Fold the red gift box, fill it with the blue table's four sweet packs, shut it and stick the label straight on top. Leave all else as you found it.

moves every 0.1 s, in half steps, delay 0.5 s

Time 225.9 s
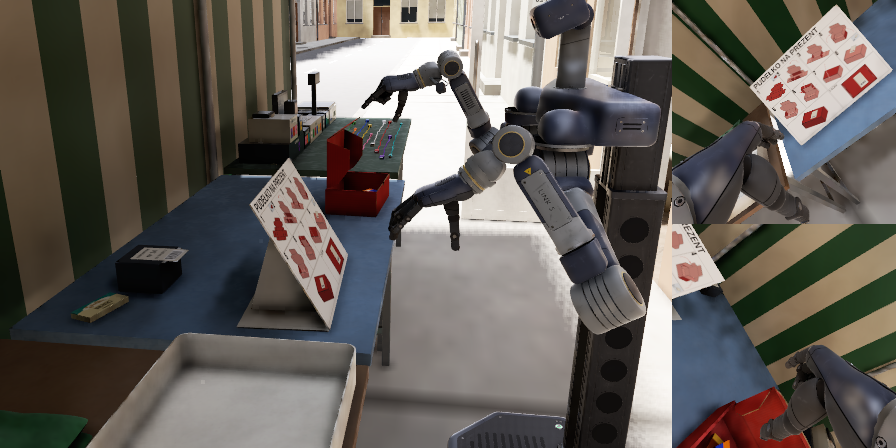C518 R535559700455584530411460480061t515495624i515598626m506544575r490540566l478539559e620588714 L545594519483599503596517480096t515511623i521396625m504395626r488395622l472396602e614606475

B503574500
B503574500
B502574500
B502572500
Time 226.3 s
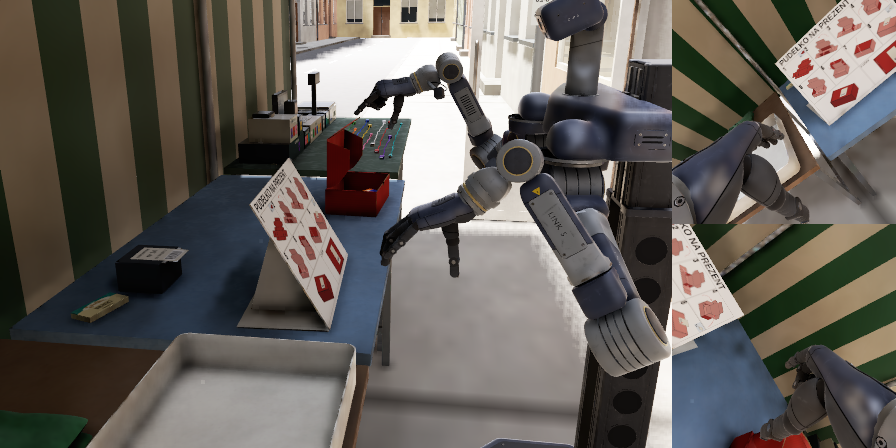C518 R529559668455584530411460480061t515495624i515598626m506544575r490540566l478539559e614588682 L538594487483599503596517480096t515511623i521396625m504395626r488395622l472396602e608606443

B502571500
B502570500
B502568500
B503565500
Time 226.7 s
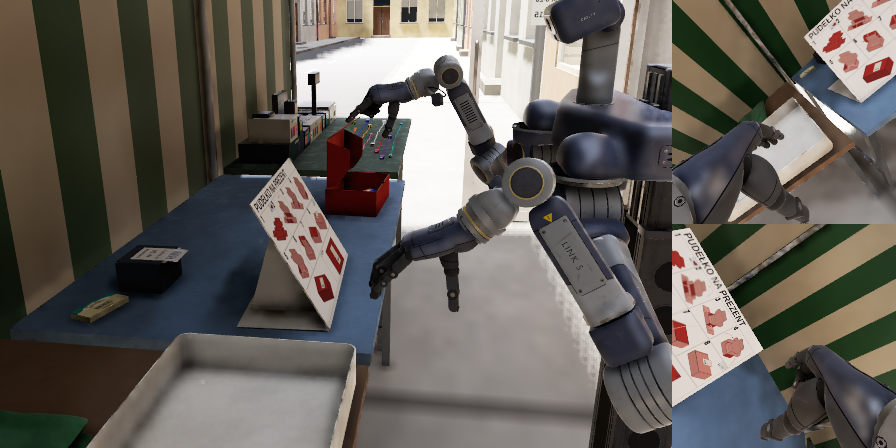C518 R522559631455584530411460480061t515495624i515598626m506544575r490540566l478539559e608588650 L532594451483599503596517480096t515511623i521396625m504395626r488395622l472396602e602606410

B503563500
B502562500
B501559500
B501556500
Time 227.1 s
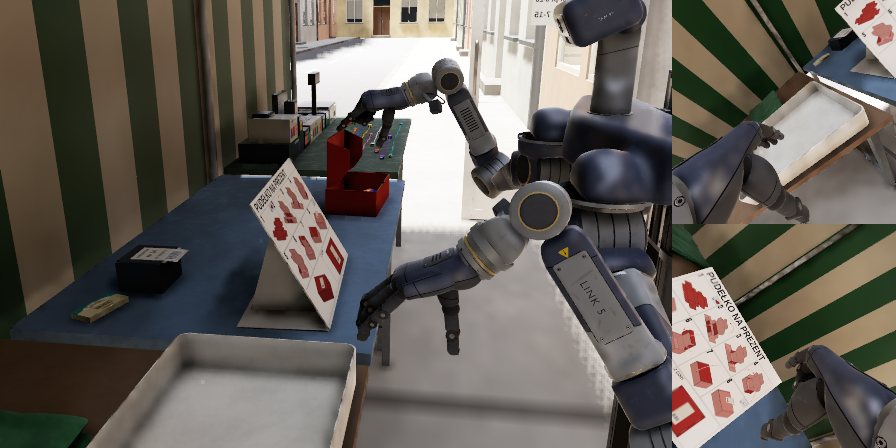C518 R517559605455584530411460480061t515495624i515598626m506544575r490540566l478539559e602588620 L527594424483599503596517480096t515511623i521396625m504395626r488395622l472396602e596606380

B502553500
B502550500
B502546500
B501542500
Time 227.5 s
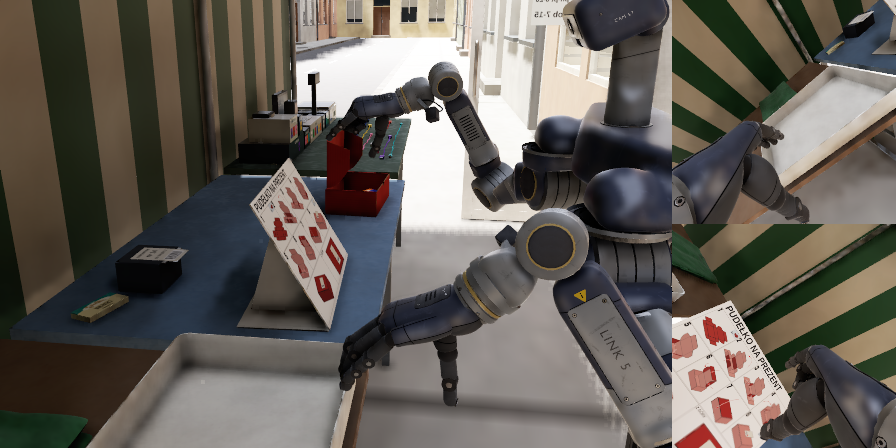C518 R512559578455584530411460480061t515495624i515598626m506544575r490540566l478539559e597588593 L521594397483599503596517480096t515511623i521396625m504395626r488395622l472396602e591606353

B501538500
B501535500
B501531500
B501527500
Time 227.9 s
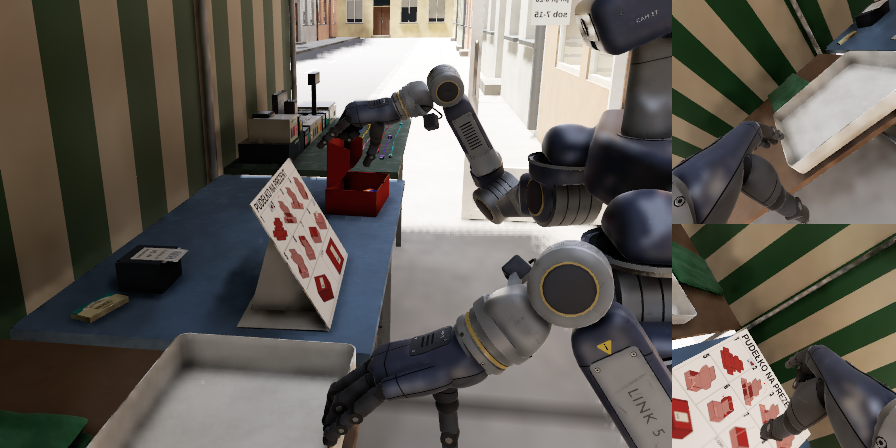C518 R507559553455584530411460480061t515495624i515598626m506544575r490540566l478539559e593588571 L517594373483599503596517480096t515511623i521396625m504395626r488395622l472396602e587606331

B501522500
B501518500
B500514500
B500509500
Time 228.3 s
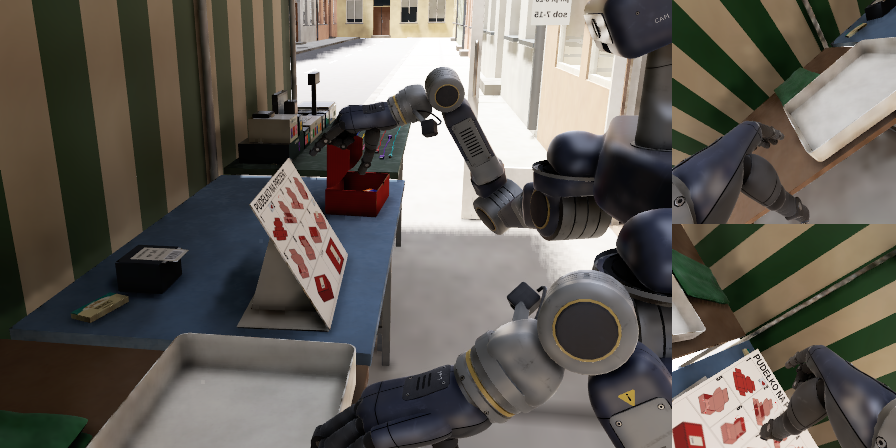C518 R505559540455584530411460480061t515495624i515598626m506544575r490540566l478539559e590588555 L515594360483599503596517480096t515511623i521396625m504395626r488395622l472396602e584606316

B500505500
B502503500
B508504500
B517509500
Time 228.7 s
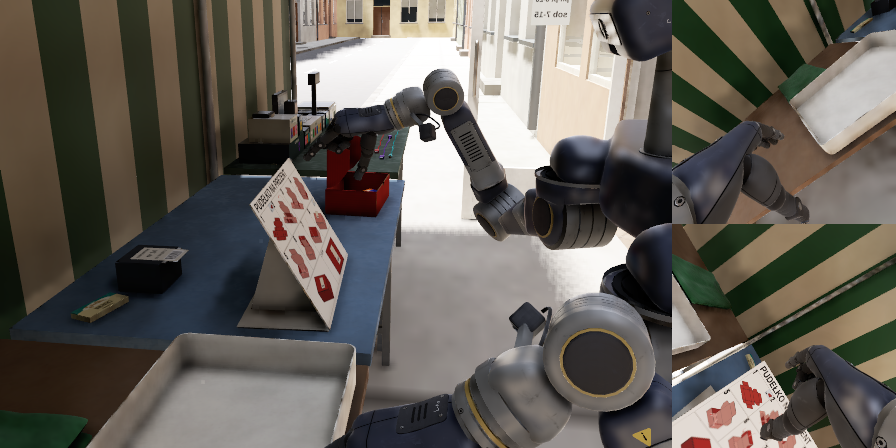C518 R503559532455584530411460480061t515495624i515598626m506544575r490540566l478539559e588588547 L513594352483599503596517480096t515511623i521396625m504395626r488395622l472396602e583606307

B526515500
B534520501
B541524501
B547528500
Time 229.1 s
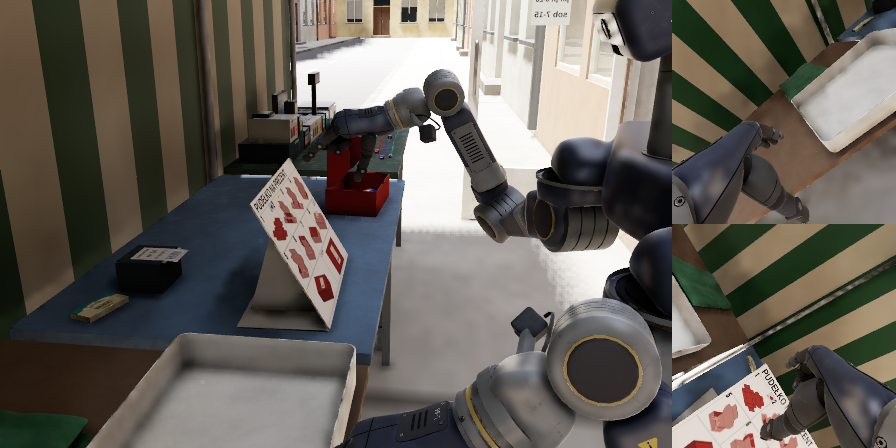C518 R502559531455584530411459480061t515495624i515598626m506544575r490540566l478539559e587588545 L511593350483598503596517480096t515511623i521396625m504395626r488395622l472396602e581606306

B551530500
B554532500
B557533501
B558534501
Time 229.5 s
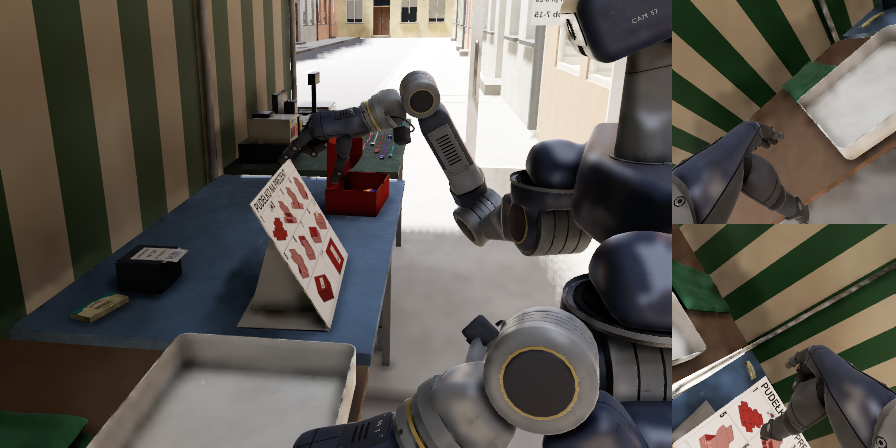C518 R487559525455584530411459480061t515495624i515598626m506544575r490540566l478539559e571588540 L497594344483598503596517480096t515511623i521396625m504395626r488395622l472396602e566606300

B557533500
B555532500
B552530500
B548528501
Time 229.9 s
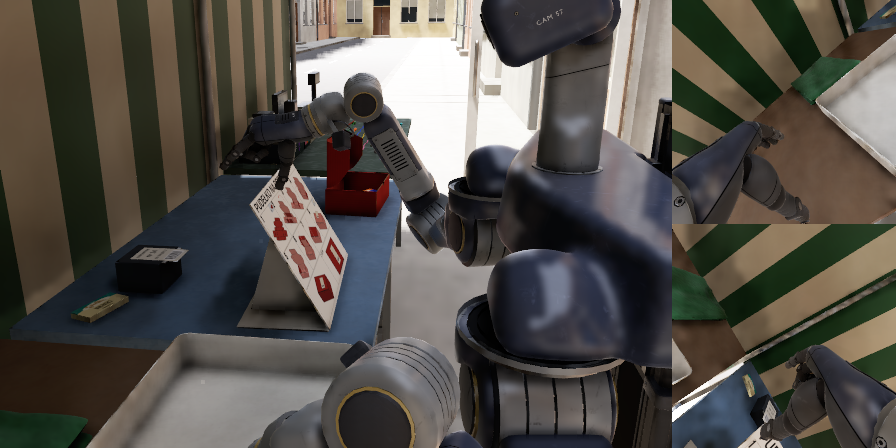C518 R461559514455584530411460480061t515495624i515598626m506544575r490540566l478539559e545588529 L471594334483599503596517480096t515511623i521396625m504395626r488395622l472396602e540606289

B542525500
B535521500
B527516500
B519511501
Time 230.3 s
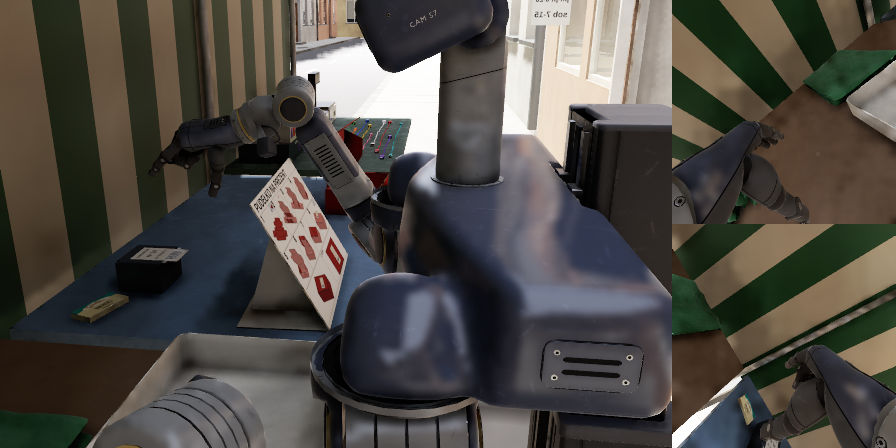C518 R434559504455584530411460480061t515495624i515598626m506544575r490540566l478539559e519588519 L444594323483599503596517480096t515511623i521396625m504395626r488395622l472396602e514606279

B511506500
hold
hold
hold
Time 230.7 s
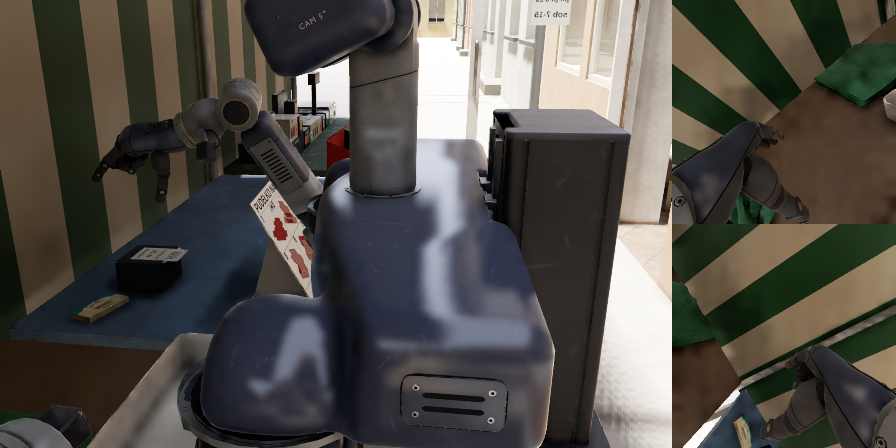C518 R416559496455584530411460480061t515495624i515598626m506544575r490540566l478539559e502588512 L427594316483599503597517480096t515511623i521396625m504395626r488395622l472396602e497606272

hold
hold
hold
hold
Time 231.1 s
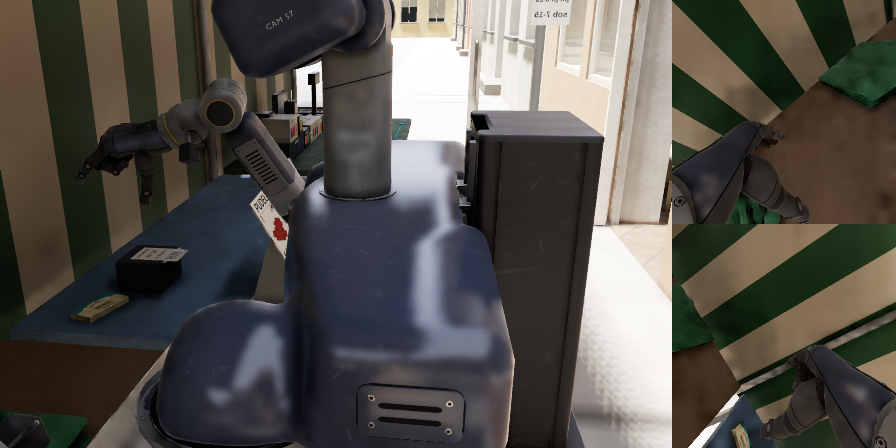C518 R414559496455584530411460480061t515495624i515598626m506544575r490540566l478539559e499588511 L424594315483599503596517480096t515511623i521396625m504395626r488395622l472396602e494606271

hold
R492518516499504497500
R478538533500510494500
R469554546499514491500
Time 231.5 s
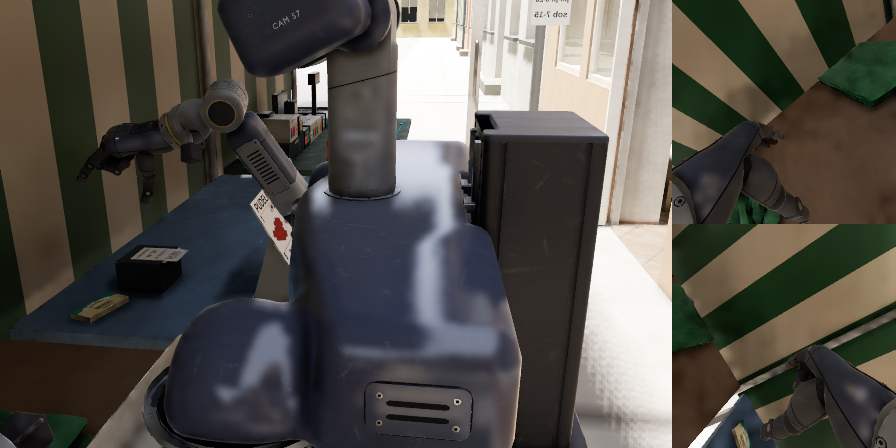C518 R414559496455584530411460480061t515495624i515598626m506544575r490540566l478539559e499588511 L424594315483599503597517480096t515511623i521396625m504395626r488395622l472396602e494606271

R464562555498518489500
R460566558498520489500
R460568558500518489500e492514493
R462568559500518487500e489510494
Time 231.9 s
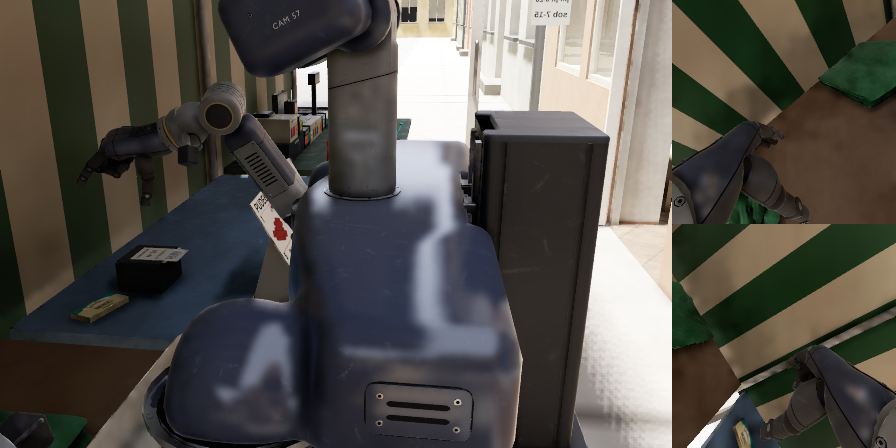C518 R411564499458585531409462483061t515495624i515598626m506544575r490540566l478539559e498590510 L424594315483599503596517480096t515511623i521396625m504395626r488395622l472396602e494606271

R462568559500518489500e483508494
R460568560500520489500
R460568560500520489500
R460568560500518489500
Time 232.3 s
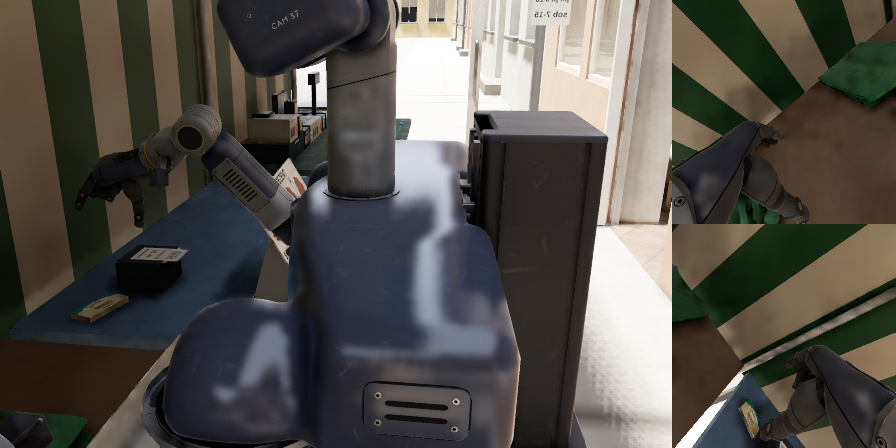C518 R403578512471589534405470497061t515495624i515598626m506544575r490540566l478539559e496594508 L424594315483599503596517480096t515511623i521396625m504395626r488395622l472396602e494606271

R460568560498518489500
R460568560498520489500
R460566560500520489500
R460568560500518489500e453482490
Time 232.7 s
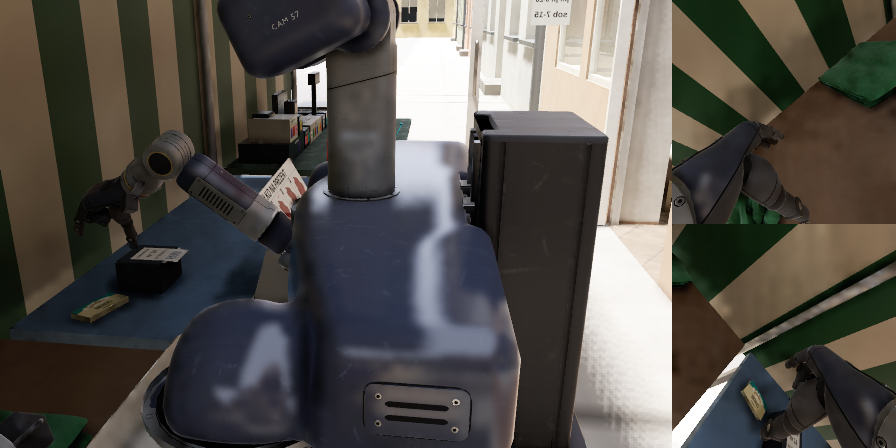C518 R395594526485592537403479511061t515495624i515598626m506544575r490540566l478539559e492596507 L424594315483599503596517480096t515511623i521396625m504395626r488395622l472396602e494606271

R462566561500518489500
R462562559501518490500
R464558553501516492500
R470546544500514494500
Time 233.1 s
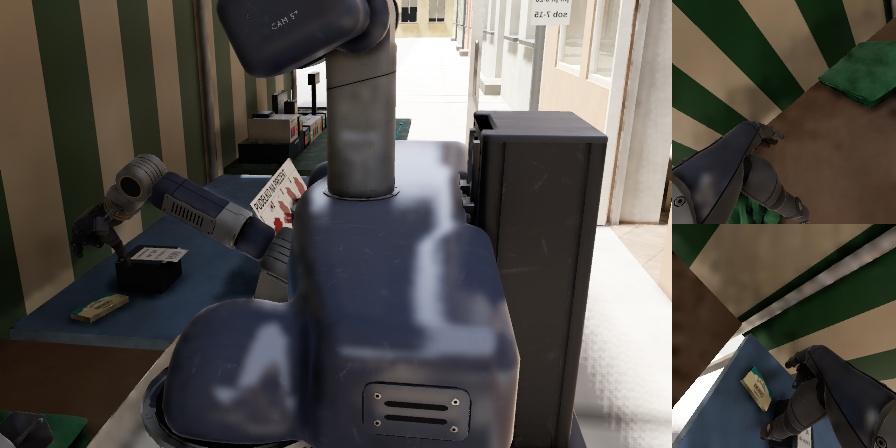C518 R386610539499593536404489525061t515495624i515598626m506544575r490540566l478539559e482595505 L424594315483599503596517480096t515511623i521396625m504395626r488395622l472396602e494606271

R478532533499510496500
R488516515501506498500
hold
R502496501
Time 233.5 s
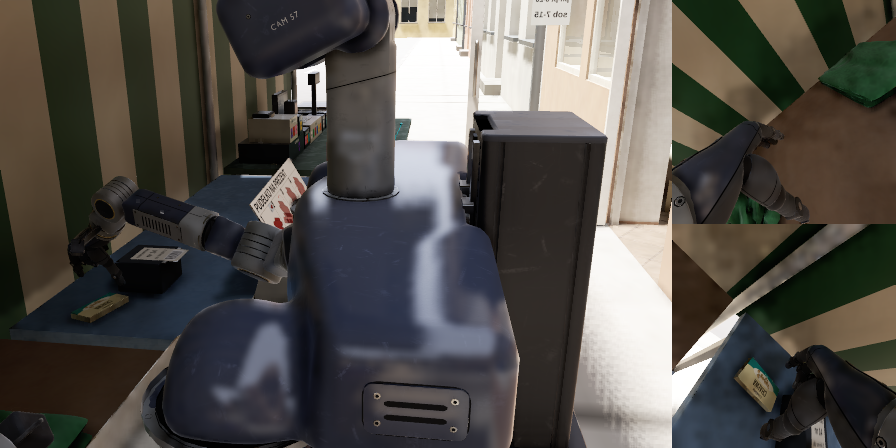C518 R377626554513593534408499539061t515495624i515598626m506544575r490540566l478539559e469589500 L424594315483599503596517480096t515511623i521396625m504395626r488395622l472396602e494606271

hold
R500502500t500504500i500496500
R500520500t500505500
R499538502t500505500i500496500
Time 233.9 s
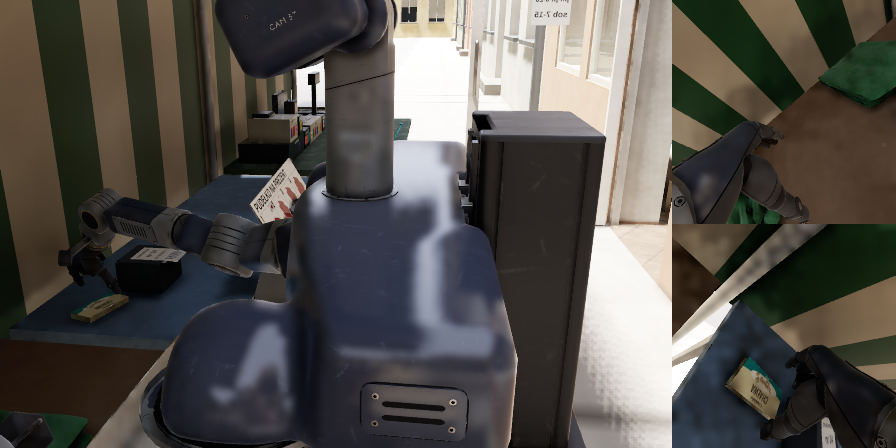C518 R375629557516593534409500542061t515495624i515598626m506544575r490540566l478539559e461586496 L424594315483599503596517480096t515511623i521396625m504395626r488395622l472396602e494606271

R499542502t500505500i500496500
R500538500t500503500i500498500m500500499
R502528501t500507501i500493501m500500497r500500498l501500499
R503520499t500501500i500499500m500499500r499500500l501500500
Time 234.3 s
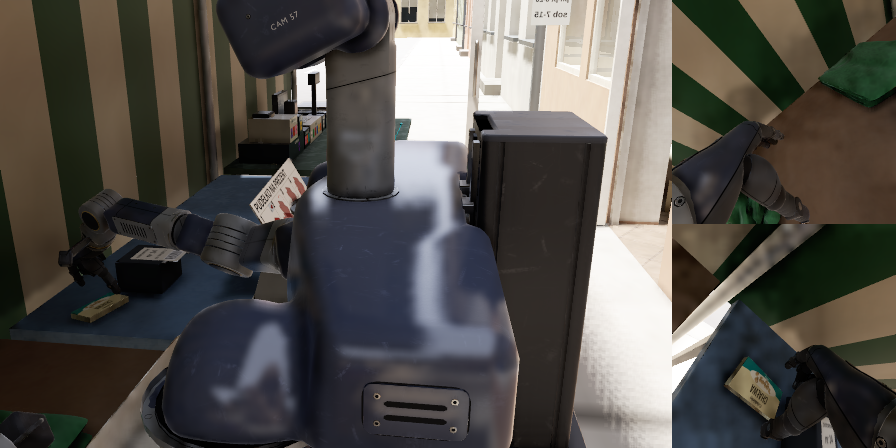C518 R375631557516593534409500542056t516498624i515595626m506544575r490540566l478539559e461586496 L424594315483599503596517480096t515511623i521396625m504395626r488395622l472396602e494606271

R503510499t500505500i500496500m500499500r500500499
Rt500499500i500502500m500500501r500500501l500500501
Rt500505500i500496500m500500499r500500499l500500499
Rt500506500i500494500m500500497r500500497l500500497
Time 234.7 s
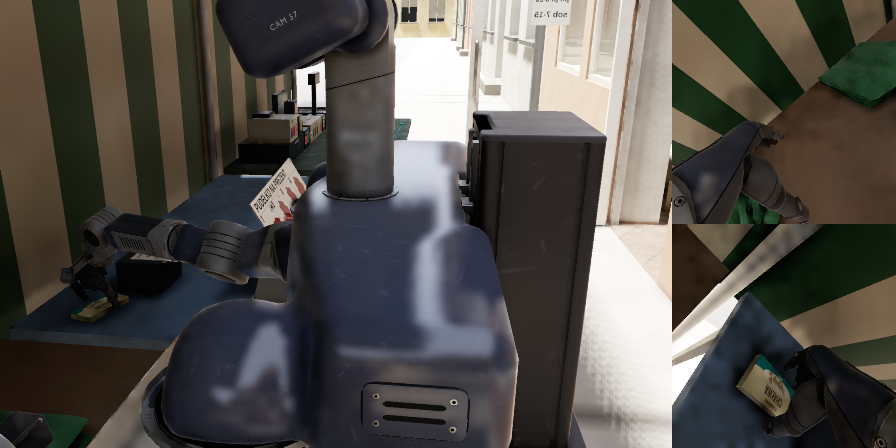C518 R375640558516593534409500542048t516504625i515590626m506544573r490540566l479539559e459588494 L424594315483599503596517480096t515511623i521396625m504395626r488395622l472396602e494606271

Rt501509500i501492500
Rt501510500i501491500m500500497r500500497l501500497
Rt501511499i501491499m501500497r500500497
Rt501511499i501490499m501500497l501501498
Rt501512498i501489498m500500497r500500497l500501498
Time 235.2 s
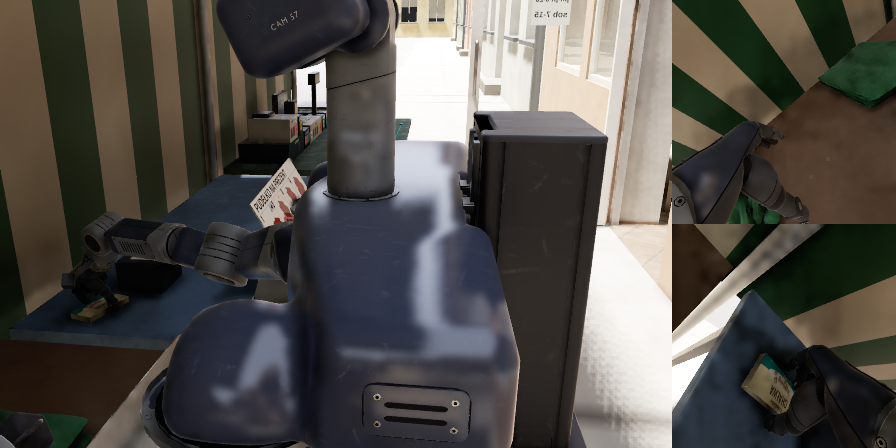C518 R374641557516593534409500542042t514508625i515586626m506543572r490540564l479539558e459589493 L424594315483599503596517480096t515511623i521396625m504395626r488395622l472396602e494606271

Ri501488499m500500497l500500498
Rt501512499i501488499m500500497r500501497l500500498
R504500499m500500497l500501498
R504488499
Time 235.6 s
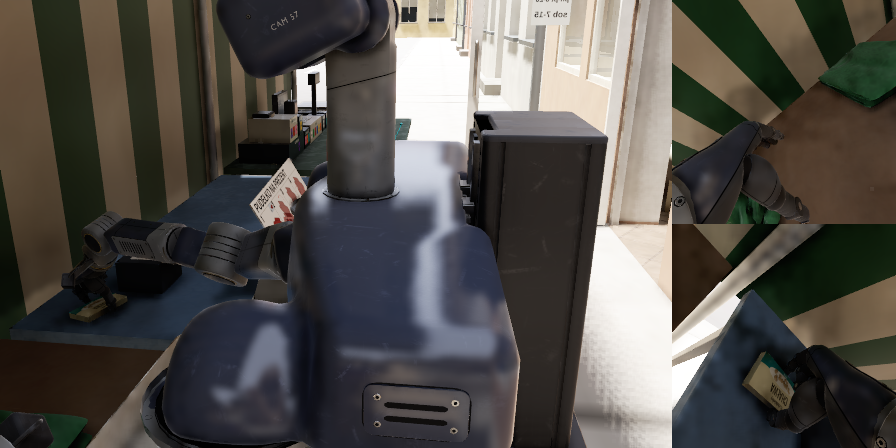C518 R374641557516593534409500542033t515514625i515581626m506543569r490540561l479539555e459589493 L424594315483599503596517480096t515511623i521396625m504395626r488395622l472396602e494606271

R503474499m500501498r499501499
R500454500
R503440499
R503426499m500501500r500501499l500501499
R503418499
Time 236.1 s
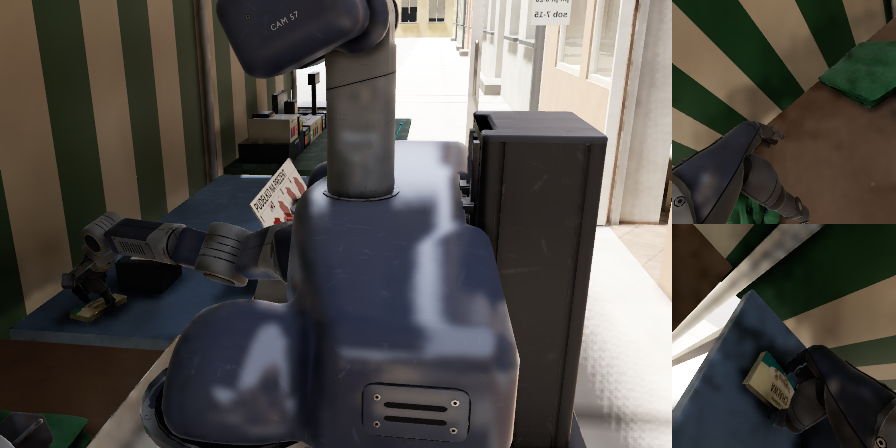C518 R375640557516593534409500542031t515516625i515580625m506543564r490541557l479541552e459589494 L424594315483599503596517480096t515511623i521396625m504395626r488395622l472396602e494606271

R503420499
R501432498e496460505
R501460498
hold
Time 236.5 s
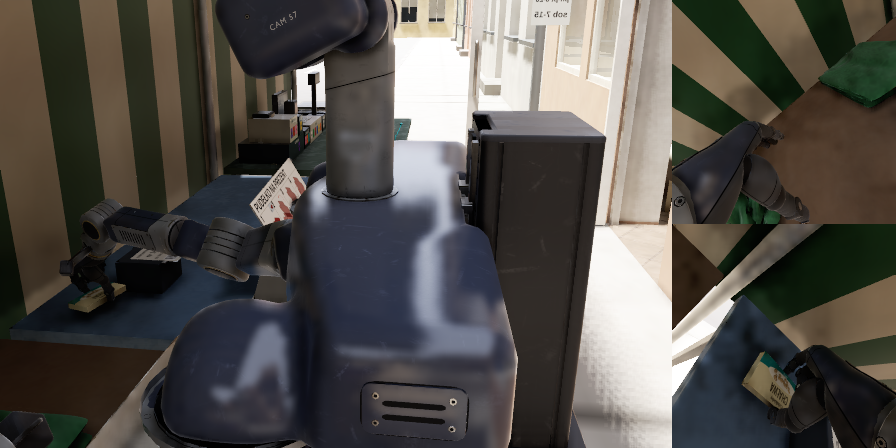C518 R375631558516593534409500542032t515515625i515580626m507544563r490542557l478541551e460585496 L424594315483599503596517480096t515511623i521396625m504395626r488395622l472396602e494606271

R503498499
hold
hold
hold
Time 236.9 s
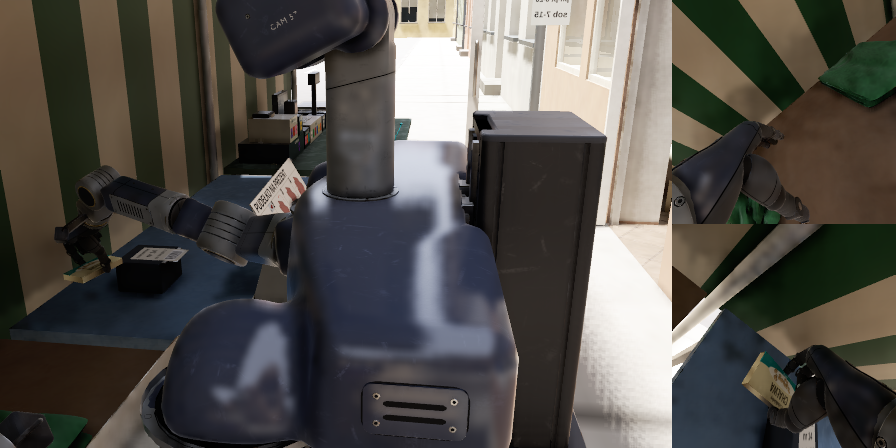C518 R375615558516593534409500542032t515515625i515580626m507545563r490542556l478542551e460578497 L424594315483599503596517480096t515511623i521396625m504395626r488395622l472396602e494606271

hold
R503496497
hold
R503498499
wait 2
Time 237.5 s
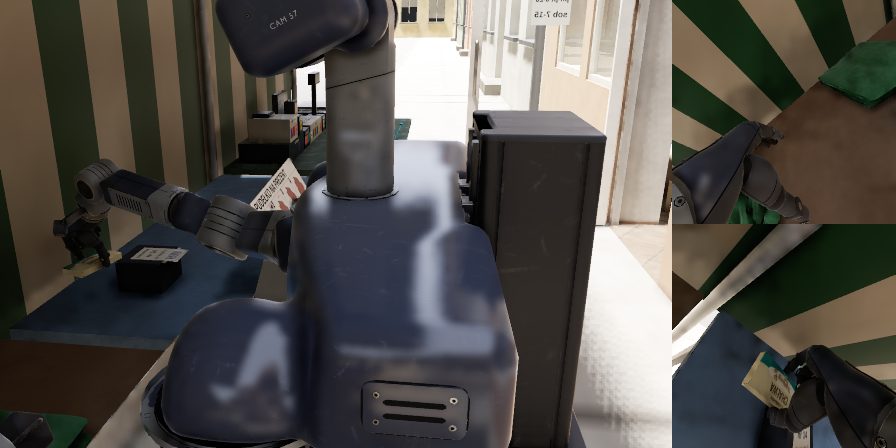C518 R375615558516593534409500542032t515515625i515580626m507545563r490542556l478542551e460578497 L424594315483599503596517480096t515511623i521396625m504395626r488395622l472396602e494606271

R509476482501494503500 L503474499
R517452464504490508500 L503446499501500503500
R525434452505486510500 L503436499501500504500
R529424442505484510500 L504440499501500504500
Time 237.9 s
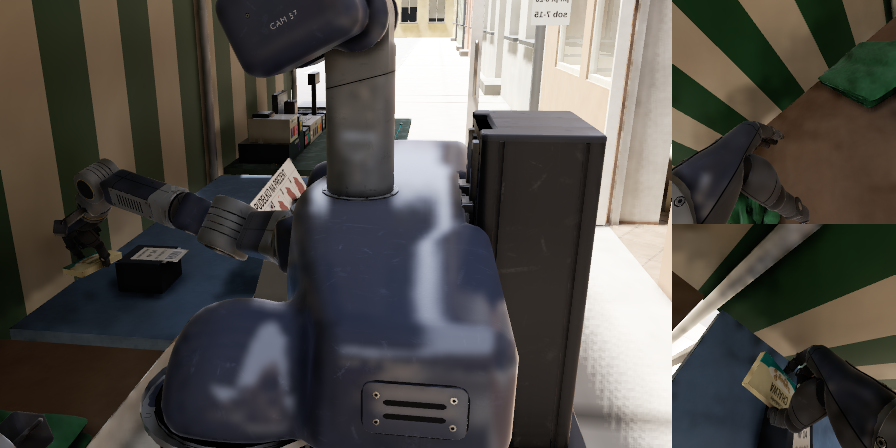C518 R375615558516593534409500542032t515515625i515580626m507545563r490542556l478542551e460578497 L424594315483599503596517480096t515511623i521396625m504395626r488395622l472396602e494606271

R531418441504482512500 L503450499
R534416444504480514500 L501462498501500503500e492462487
R537412449505478515500 L503480499
R539410454505478515500e540492518 L504494499
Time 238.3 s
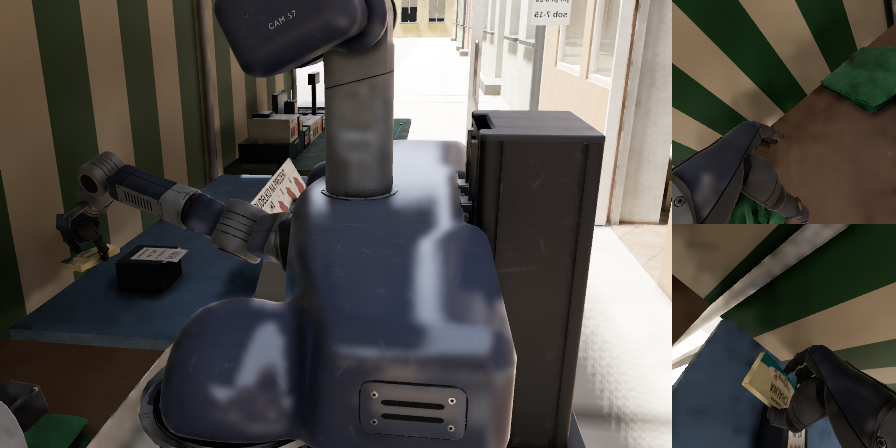C518 R377606551509592537407495536032t515515625i515580626m507545563r490542556l478542551e468582502 L424585315482598503596519480096t515511623i521396625m504396626r488395622l472396602e490597266

R543408462505478515500e540486518
R546408472507476515500
R548408483507474515500
R551412493507474515500
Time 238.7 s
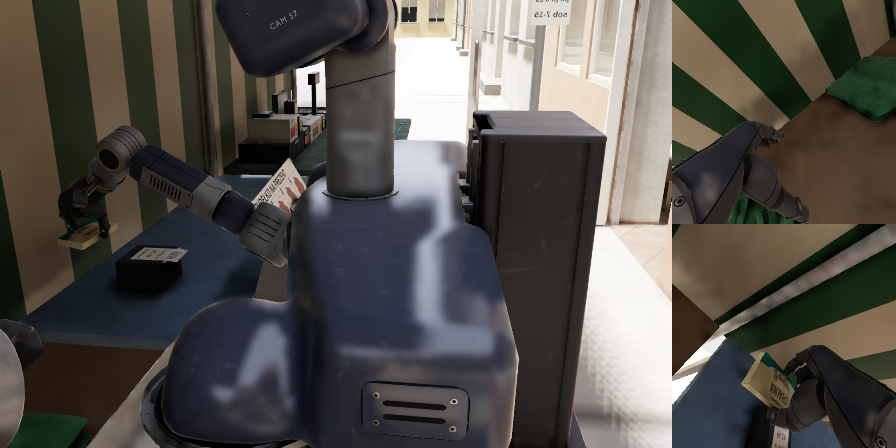C518 R383588539494591542404484521032t515515625i515580626m507545563r490542556l478542551e479584507 L424576315480598503596521480096t515511623i521396625m504396626r488395622l472396602e488589263

R546424501505478515500
R540438508504482512500
R531452509505486510500
R523466508504490508500e518494504
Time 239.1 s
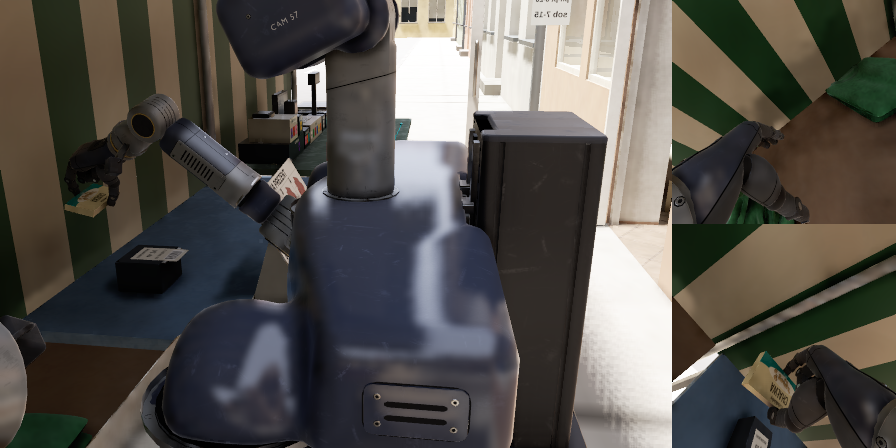C518 R393566533473586544404470500032t515515625i515580626m507545563r490542556l478542551e487582510 L424576315480598503596521480096t515511623i521396625m504396626r488395622l472396602e488589263

R513482505501494504500
hold
R503498499
hold
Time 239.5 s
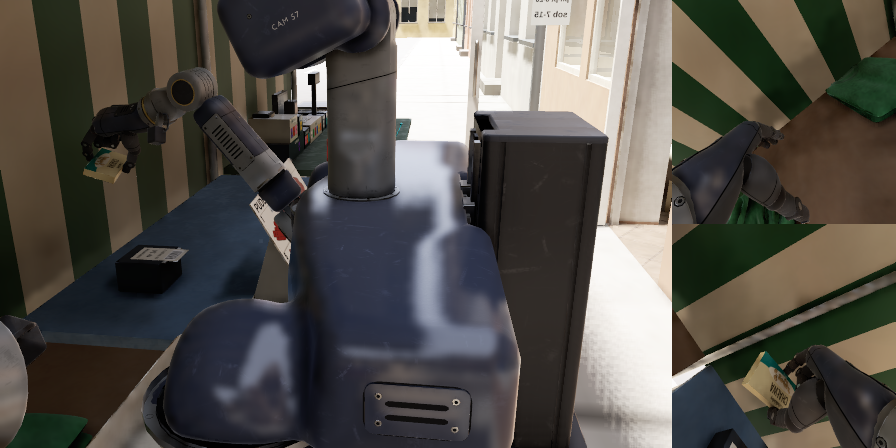C518 R400555534461581543408463487032t515515625i515580626m507545563r490542556l478542551e492580512 L424576315480598503596521480096t515511623i521396625m504395626r488395622l472396602e488589263

hold
B497497499
B493492498
B488486497
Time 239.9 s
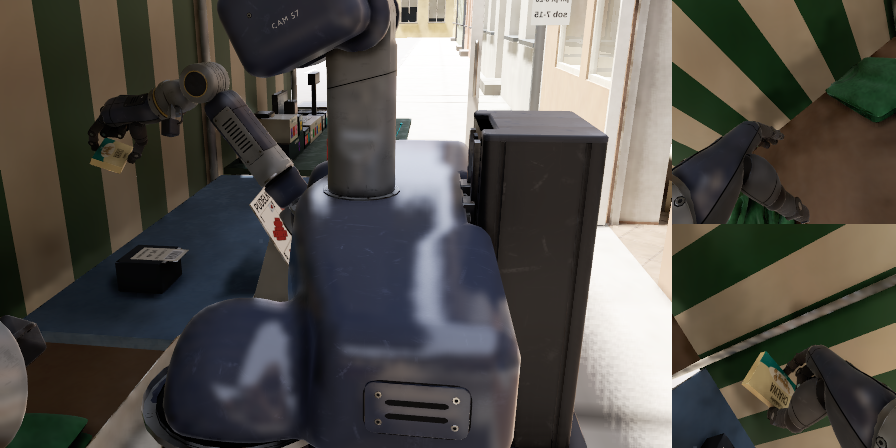C518 R401552535459581542409461484032t515515625i515580626m507545563r490542556l478542551e494580512 L424576315480598503596521480096t515511623i521396625m504396626r488395622l472396602e488589264

B483480495
L505496504 B478475493
B473470492
B470466492
B466462491
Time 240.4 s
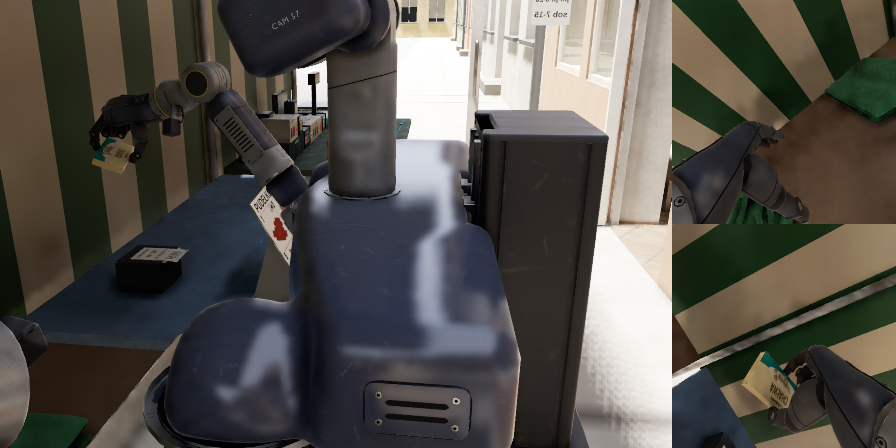C518 R403552536459581543409462485032t515515625i515580626m507545563r490542556l478542551e498580515 L426577317480598504596520480096t515511623i521396625m504395626r488395622l472396602e491589266

B463458489
B460454488
B457452488
B455450487
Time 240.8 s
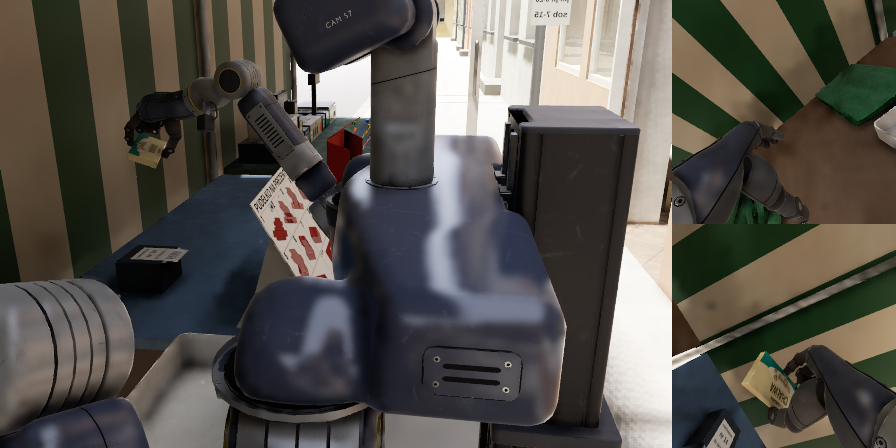C518 R422552551460581544409462487032t515515625i515580626m507545563r490542556l478542551e514580526 L439576331480598504595521477096t515511623i521396625m504396626r488395622l472396602e501589278

B454449486
B454448486
B453448487
B453448487
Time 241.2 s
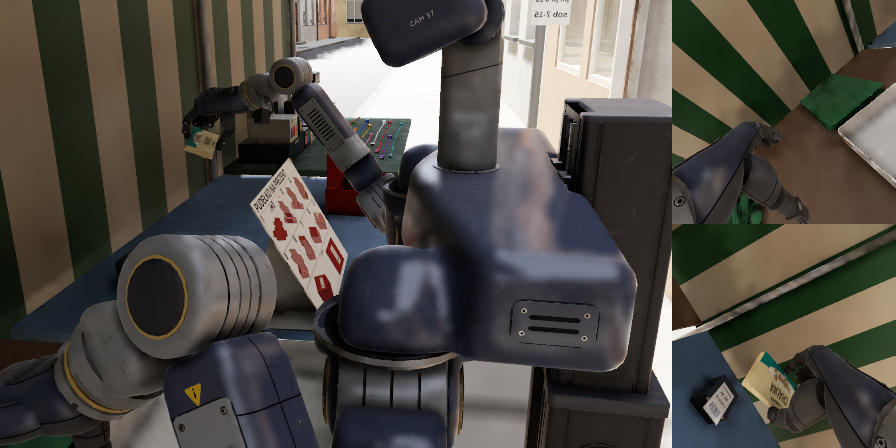C518 R444552569461581545408462490032t515515625i515580626m507545563r490542556l478542551e539580543 L454576348480598505595521475096t515511623i521396625m504395626r488395622l472396602e518589295

B454448487
B456450487
B458453488
B460455489
